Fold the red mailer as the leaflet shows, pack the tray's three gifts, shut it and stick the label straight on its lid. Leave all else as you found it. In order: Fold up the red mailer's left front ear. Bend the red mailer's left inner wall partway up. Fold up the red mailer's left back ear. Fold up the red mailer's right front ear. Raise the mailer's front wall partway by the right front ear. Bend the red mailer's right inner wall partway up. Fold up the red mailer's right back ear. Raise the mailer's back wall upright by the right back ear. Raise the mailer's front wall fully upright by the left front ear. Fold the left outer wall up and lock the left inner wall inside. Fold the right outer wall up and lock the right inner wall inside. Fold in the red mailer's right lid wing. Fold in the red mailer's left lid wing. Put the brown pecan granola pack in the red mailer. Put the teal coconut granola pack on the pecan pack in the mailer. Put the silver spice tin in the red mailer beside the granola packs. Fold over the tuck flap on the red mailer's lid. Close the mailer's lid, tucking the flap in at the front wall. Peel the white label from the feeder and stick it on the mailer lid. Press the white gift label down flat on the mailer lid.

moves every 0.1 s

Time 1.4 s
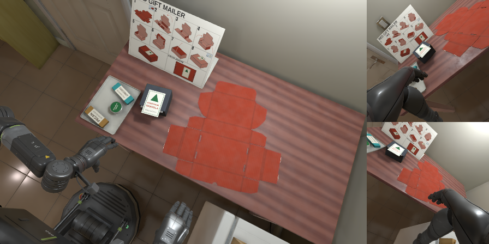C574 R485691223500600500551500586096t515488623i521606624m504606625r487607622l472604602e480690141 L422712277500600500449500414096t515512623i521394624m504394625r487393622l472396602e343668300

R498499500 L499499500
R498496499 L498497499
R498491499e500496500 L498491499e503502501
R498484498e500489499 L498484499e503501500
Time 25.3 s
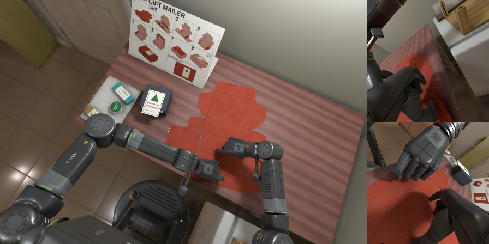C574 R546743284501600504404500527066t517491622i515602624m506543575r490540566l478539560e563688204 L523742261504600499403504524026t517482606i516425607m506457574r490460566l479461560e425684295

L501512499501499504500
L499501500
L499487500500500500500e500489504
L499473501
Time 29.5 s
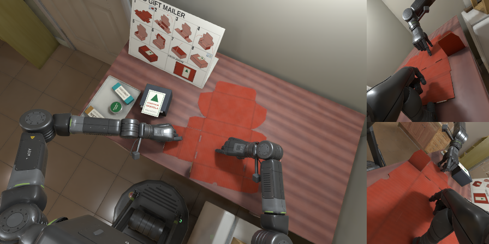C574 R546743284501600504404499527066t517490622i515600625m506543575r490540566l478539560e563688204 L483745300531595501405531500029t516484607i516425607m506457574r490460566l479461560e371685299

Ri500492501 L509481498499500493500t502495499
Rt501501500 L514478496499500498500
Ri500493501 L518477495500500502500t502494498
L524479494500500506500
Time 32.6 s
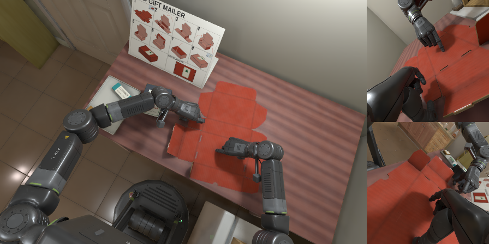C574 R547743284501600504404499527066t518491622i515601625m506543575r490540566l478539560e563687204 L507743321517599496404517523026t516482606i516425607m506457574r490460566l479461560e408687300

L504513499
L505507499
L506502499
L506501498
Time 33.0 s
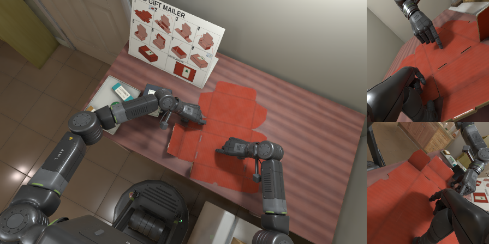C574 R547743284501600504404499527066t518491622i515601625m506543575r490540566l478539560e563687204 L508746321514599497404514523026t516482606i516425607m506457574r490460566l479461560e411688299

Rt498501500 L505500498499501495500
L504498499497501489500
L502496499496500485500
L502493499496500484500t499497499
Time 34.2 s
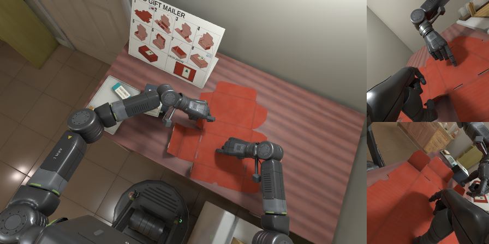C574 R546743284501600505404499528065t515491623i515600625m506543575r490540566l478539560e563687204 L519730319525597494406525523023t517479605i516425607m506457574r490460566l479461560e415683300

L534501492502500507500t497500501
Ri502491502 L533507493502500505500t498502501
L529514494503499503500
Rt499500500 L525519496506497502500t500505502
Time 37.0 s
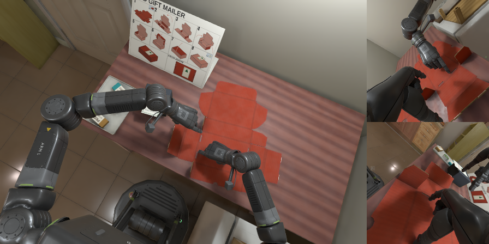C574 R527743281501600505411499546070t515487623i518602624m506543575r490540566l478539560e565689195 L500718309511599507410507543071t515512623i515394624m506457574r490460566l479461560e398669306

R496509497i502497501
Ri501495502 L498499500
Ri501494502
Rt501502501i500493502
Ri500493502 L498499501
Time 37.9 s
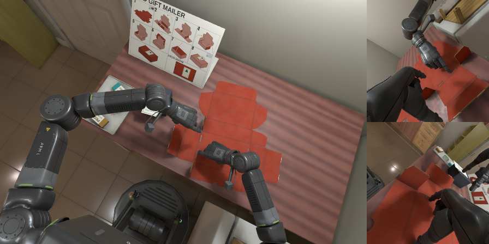C574 R526743280501600505411498545071t514486622i516600625m506543575r490540566l478539560e565689195 L500718309511599507410507543071t515512623i515394624m506457574r490460566l479461560e398669306

Rt503505502
R499504498i500492502 L498502499499494501500
R500496498t503505502i500491502 L496504498498487502500
R506487497497503497500 L495506498498483503500
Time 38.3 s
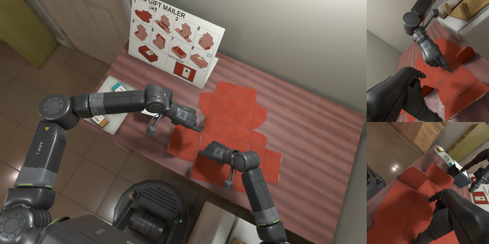C574 R527742280502600503411500545064t516490624i516595626m506543575r490540566l478539560e565689196 L499719309508600506405506532071t515512623i515394624m506457574r490460566l479461560e397668306

R516479497498507497500 L496506497498482504500
R530479497498510498500t499498499i500507499 L497506495497482504500
R543485497498513498500i499512497e508485489 L497505496497482503500e500491501
R550492499498514499500t498497499i499511497e507487490 L498506497498482503500
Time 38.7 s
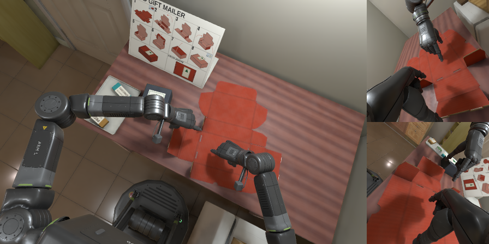C574 R541735279505600500419504559068t516489623i515601625m506543575r490540566l478539560e568684192 L498722308502600503400501506071t515512623i515394624m506457574r490460566l479461560e396665307

R552496500498514499500i500505498 L498506497498482504500
R552497501497514498500 L499507497497482504500
R551497501497514498500 L499506497497483504500
R552497501498514498500 L499506497498482504500
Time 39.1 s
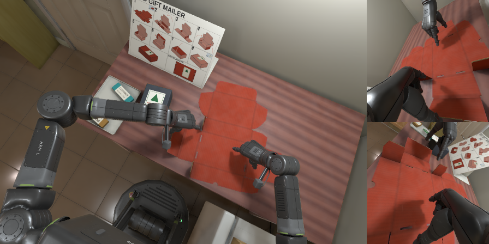C574 R560734279505600495431507572069t515488623i515601625m506543575r490540566l478539560e570681190 L498725307496600500401496484071t515512623i515394624m506457574r490460566l479461560e398664307

R552497501498514498500 L500505498498482504500
R552497501498514498500 L501505498498482504500
R551498502497514498500 L501506498498482504500
R550499502498514498500 L502506498498482503500e514500498
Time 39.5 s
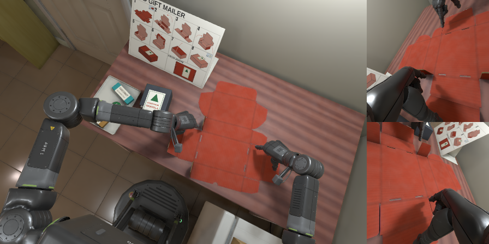C574 R586734279505599490449511585069t515488623i515601625m506543575r490540566l478539560e570679193 L499728306490599494411489456071t515512623i515394624m506457574r490460566l479461560e402664306

R548502503498514498500 L502506499497482503500e516499498
R536510501498510498500 L502506499497482504500
R520519500 L503506499498482504500
R507515500 L504507499498483504500
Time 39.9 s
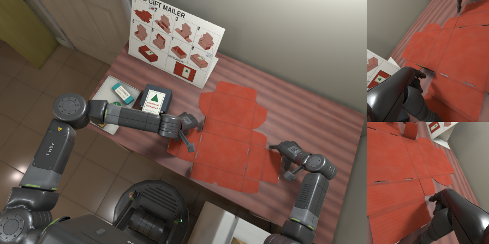C574 R599739280505599487460514590069t515488623i515601625m506543575r490540566l478539560e568679201 L500731306487598488426482435071t515512623i515394624m506457574r490460566l479461560e409664305

R501506500 L503511500498485503500
L501517500499490502500
L500523500
R495500498 L498519499
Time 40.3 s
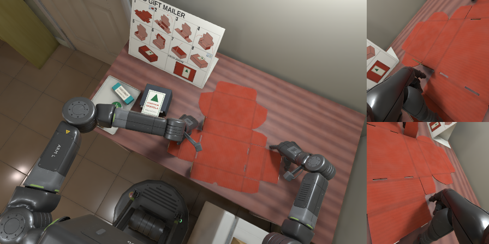C574 R600740280506599487460514590069t515488623i515601625m506543575r490540566l478539560e567679202 L501737306486598485435479427071t515512623i515394624m506457574r490460566l479461560e414668304

R491501496 L497510496
R487501493500501500500 L495502496500501500500
R484500490500502500500e506499478 L492500496500502500500
R487499492 L493499497
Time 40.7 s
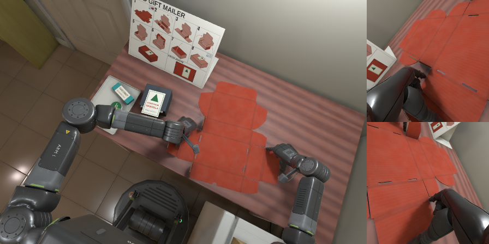C574 R595741278506599487461514591069t515488623i515601625m506543575r490540566l478539560e569680195 L500740304486598485434479428071t515512623i515394624m506457574r490460566l479461560e412670304

Ri500505498
R497499499500500500500i500506498
Ri501507498
Ri501506498
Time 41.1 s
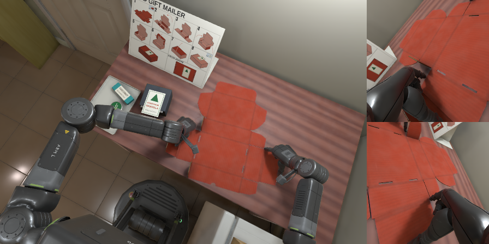C574 R594741277506599487461514591072t515488623i515606624m506543575r490540566l478539560e569680193 L499740304486598485434479428071t515512623i515394624m506457574r490460566l479461560e412670304

R495498497500501500500i501505498 L495499500500501500500
R485498492500504500500 L488499502500504500500e489495503
R476498486500505500500i501502499 L482499504500506500500
R470499483500506500500i501501500 L478499505500506500500
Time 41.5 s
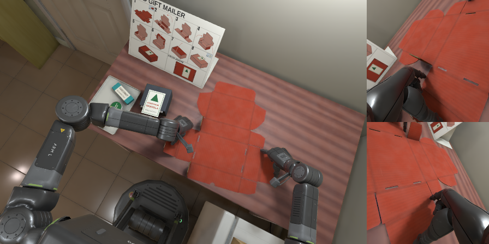C574 R587741273505599487466514593072t515488623i515607623m506543575r490540566l478539560e571679187 L494740305485598486429479432072t515512623i515394624m506457574r490460566l479461560e408669305

R470499482500507500500 L478499505500507499500
R470499483500507500500 L478499505500507500500
R472499485500506500500 L480500505500506500500
R477499488500505501500i499498501 L484500504500505500500
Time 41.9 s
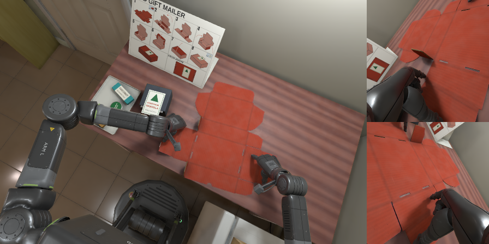C574 R576741267504599487476514596073t515488623i516608623m506543575r490540566l478539560e572678175 L486740308484598487423480439072t516512623i515394623m506457574r490460566l479461560e399668306

R483495491500504501500t500504501i499493502 L488495502500504500500t499500500
R490486494t500510501i499488502 L492484498500504500500
R493480495501498500500t500511501i500487502 L496477494501505498500
R491484492502492501500t500511500i500486495 L500481488503510495500e491490501
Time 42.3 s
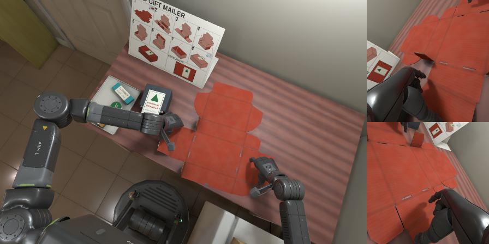C574 R571736264503599488476513596055t515498624i515594625m506543575r490540566l478539560e572675171 L484734307485598490419482445072t515512623i515394624m506457574r490460566l479461560e394665307

R486493488503488503500t500510495i500487490 L503489484504515494500
R484498485504486504500t500512487i501488483 L507494484503518494500
R483500484505486504500t501512484i501491488 L509496486502518495500
R483501484505486503500t501509487i501497493 L512497488501519496500
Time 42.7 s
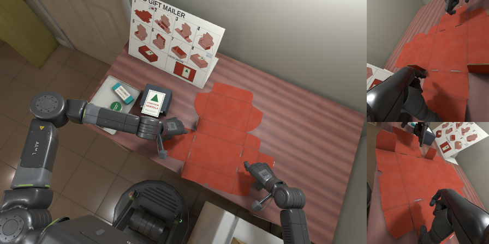C574 R565735258500600494457505590030t516514610i516577608m506543575r490540566l478539560e572673165 L487732301491600497406491466072t515512623i515394624m506457574r490460566l479461560e392664307

R482501484504485503500t501505494i501498499 L514498489501519497500
R483501485504485504500t500504499i501497499m500500499r500500499l501500499 L515498489500519498500
R483501485504486504500t500501500i500499500m500501500r499500500 L515498489500519498500
R482501484504486504500 L516498490500520498500
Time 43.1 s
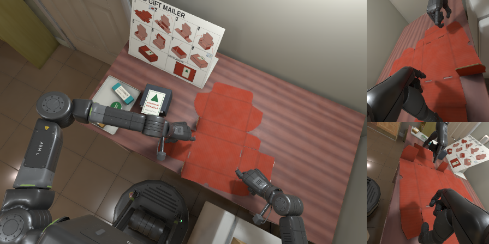C574 R558736252496600500438497579026t516519607i517575607m506544574r490540566l479539559e572673160 L494732296494600499400494494072t515512623i515394624m506457574r490460566l479461560e396664307

R482501484504486503500 L516500490501519498500
R483501484504486503500 L519502489501519497500e520503498
R483501485504485504500 L521504487501519497500
R483501485505485504500 L522505487501519498500
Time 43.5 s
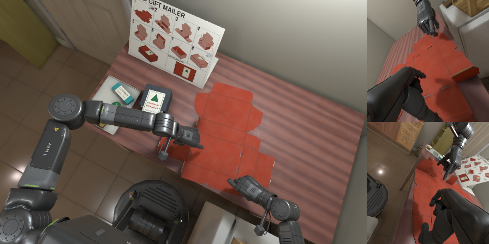C574 R551737246491599505424489564026t516518607i516576608m506544575r490540566l479539559e571672157 L503733292497600502402497522072t515512623i515394624m506457574r490460566l479461560e404666306

R483501485505486503500r501500500 L522506487501519498500
R483501484504486503500 L522506488501519497500
R485501487503488503500 L517504490501516498500
R491500493 L508502494501509499500
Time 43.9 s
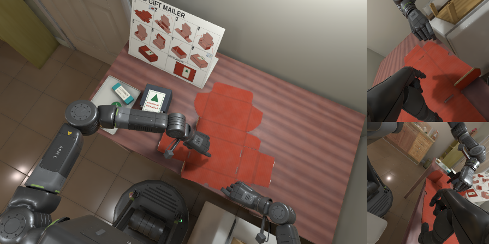C574 R545738240485599509414483548026t516518607i516576608m506544575r491540566l479539559e570672155 L512736287500600503411498545071t515512623i515394624m506457574r490460566l479461560e414672303

L502500498501503499500
hold
hold
R509501503500498500500 L511504500500495500500
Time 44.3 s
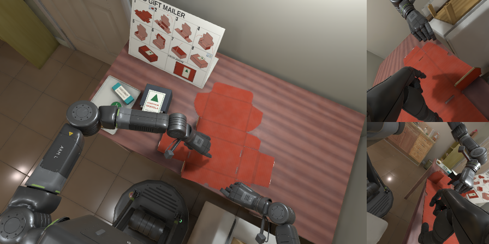C574 R545738240485599508414483548026t516518607i516576608m506544575r491540566l479539559e570672155 L512736287501600504411499545071t515512623i515394624m506457574r490460566l479461560e415672302

R520503507500495500500e502507514 L523510500500491500500
R530505510500493500500 L529513500500490500500
R535507512500492500500 L527512500500491500500
R531507510500492500500 L516511500500494499500e517503492
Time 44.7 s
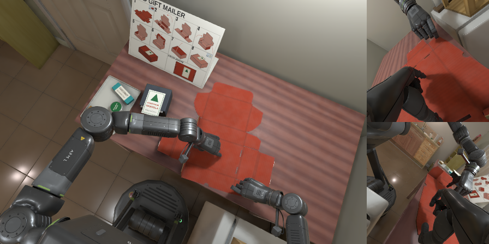C574 R558741245483598507410482539026t516518607i516576608m506544575r491540566l479539559e571676162 L524741287499600503406498533071t515512623i515394624m506457574r490460566l479461560e425675298

R524505508500493499500 L505510500
R511509505499496497500 L498508500
R501513502498499496500 L497509499
R496512501 L497509500501500501500
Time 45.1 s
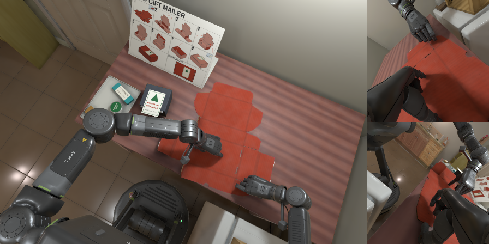C574 R562745246486599505407486534026t516518607i516576608m506544575r491540566l479539559e571680169 L525743287501600504405500532073t514513622i515394624m506457574r490460566l479461560e427676297

R496506501
R494502502 Li501500500
R493500502 Lt502499500
R495498502502500505500 Lt502498501
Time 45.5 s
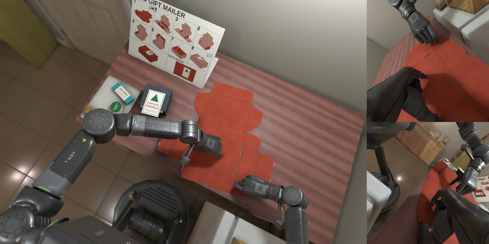C574 R561746247487599505407486535028t516517607i516576608m506544575r491540566l479539559e571681169 L525743287501600504405500532073t514514622i515395624m506457574r490460566l479461560e427676297

R497496501504500511500t500501499
R497493501505500515500 Lt502497501i501499500
R497490501506500515500
R495486501504500511500t501502499 Lt502496501
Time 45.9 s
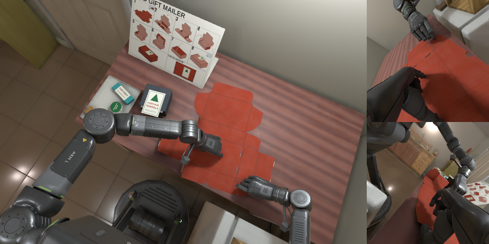C574 R560743247469594513412466533028t516516607i516576608m506544575r491540566l479539559e570683170 L525743287502600504405500532073t515514622i515395624m506457574r490460566l479461560e427676297

R493482502502499506500t501503498
R488478503500499501500t501504498 Li501499500
R483477504499500497500 Lt502496501
R477480505497500494500 Lt502495501
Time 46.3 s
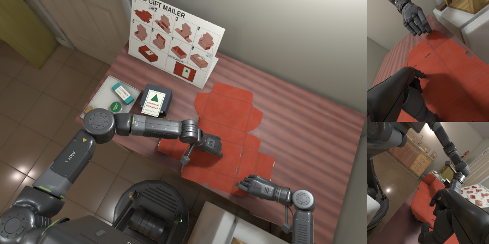C574 R558735248469594513412466533026t516518606i516576608m506544575r491540566l479539559e571681168 L525743287501600504405500532073t515514622i515394624m506457574r490460566l479461560e427676297

R473484507496499492500
R469489508496499492500e503490500 Lt502495501
R467494509497500493500t502500500
R466500509498500495500t502499501
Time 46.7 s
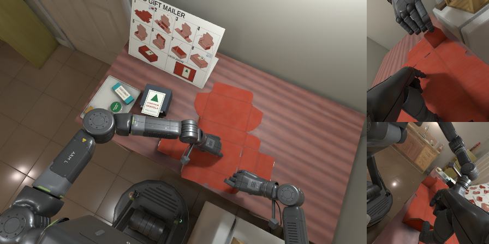C574 R546729251481598508408480534023t516522605i516576608m506544575r491540566l479539559e572676168 L525743287501600504405499532072t515512623i516393623m506457574r490460566l479461560e427676297

R467506508498500496500t503498502 Li500501501
R470514507498500495500t502497502
R474519507498500494500t501497501 Li500502501
R479522506497500493500 Li500503501
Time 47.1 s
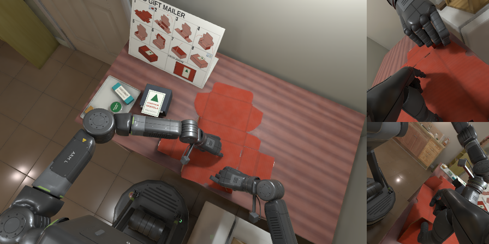C574 R536734254488599505407487534026t518519606i516576608m506544575r491540566l479539559e571679171 L525743287501600504405499532072t515512623i516392623m506457574r490460566l479461560e427676297

R485524504497500492500t499499500i500497500
R492523502497500492500i500495500 Li500503501
R496520499498500493500t499500500 Li500504502
R501508497501500496500t499500500i500495500
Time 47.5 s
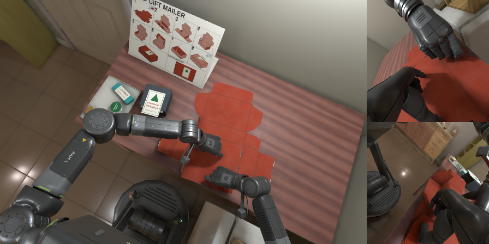C574 R532745254500600500406500534024t517518606i517571608m506544575r491540566l479539559e570683175 L525743287501600504405499532072t515512622i515393623m506457574r490460566l479461560e427676297

R504496495503499498500i501495500
R511485494504499498500i501495500 Li500504501
R517480494505499498500i501495500
R524481493506500498500i500495500
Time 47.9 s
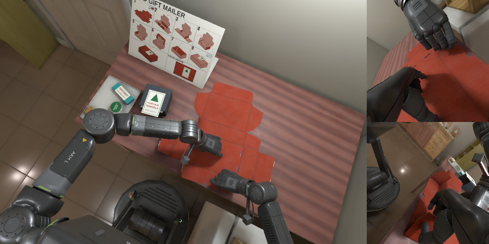C574 R538739252503600507406500533021t516518606i518564608m506544575r491540566l479539559e571679170 L525743287501600504405500532072t515513622i515396624m506457574r490460566l479461560e427676297

R526486492506500498500i500495500 Li500502501
R524490492506499498500i500495500
R520494494506498498500i501495500
R513496496i501495500 Li500502501
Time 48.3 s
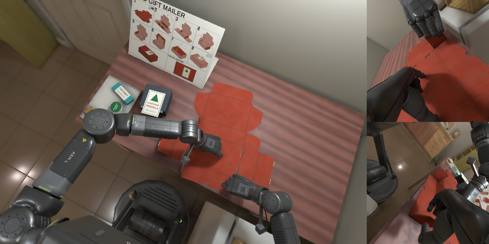C574 R547735249505599515405500532018t516518606i518559608m506544575r491540566l479539559e572674162 L525743287501600504405500532072t515513622i515395624m506457574r490460566l479461560e427676297

R506499499i500495500
R502499500500500500500i500495500
R501500500i500495500 Li501502501
Rt501506499i501495497m500499499r499500499
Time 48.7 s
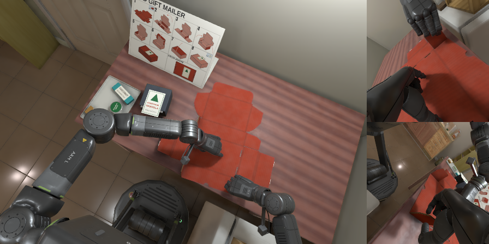C574 R548735248505598516405500532015t516518606i519553608m507544574r491540566l479539559e572673161 L525743287501600504405500532072t515513622i515394624m506457574r490460566l479461560e427676297

Rt500502500i500498500m500499500r499500500
Rt501504500
Rt501505500i500500501
hold
